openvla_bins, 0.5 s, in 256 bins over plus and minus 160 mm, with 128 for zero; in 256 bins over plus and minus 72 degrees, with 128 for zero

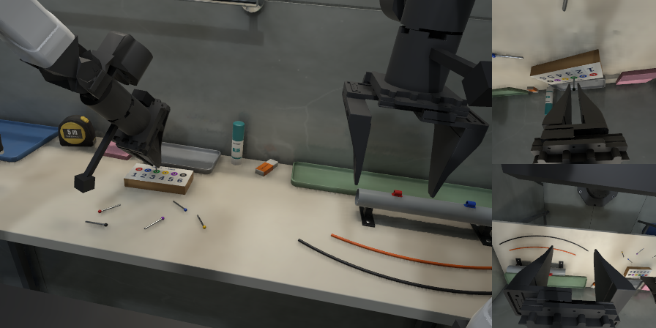R 158 16 368, -9 87 48, -98 -16 11, 75. L -178 -3 675, 30 35 89, -89 -22 39, 13. Camera 382, 7 -87 -49

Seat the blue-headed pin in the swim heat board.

128 128 128 128 128 128 255 131 118 121 125 112 119 53
